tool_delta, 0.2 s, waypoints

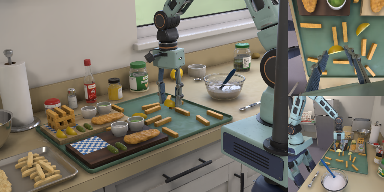R 67 455 1309, 1 100 1, -78 0 63, 55. Base. Camera 541, -2 32 95, 100 6 0

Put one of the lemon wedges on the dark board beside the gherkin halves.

R601500500500500501498 B500500500
